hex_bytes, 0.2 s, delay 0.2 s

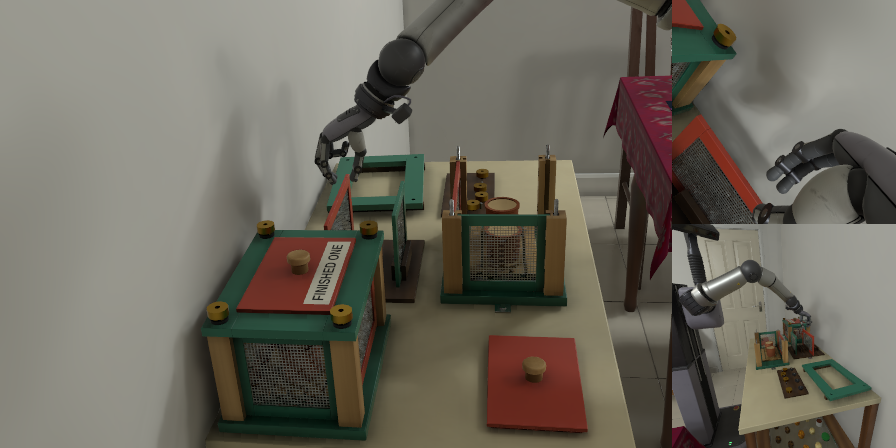R -31 481 1157, -3 100 0, -100 -3 4, 20, tips 12 23 105, 20 56 106, 5 55 105, -8 34 55. Base. Camera 661, -4 44 90, 100 9 0

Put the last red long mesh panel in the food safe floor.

7FD80683B7FC7F9811C1A800800800800800800800800800800800800800800800
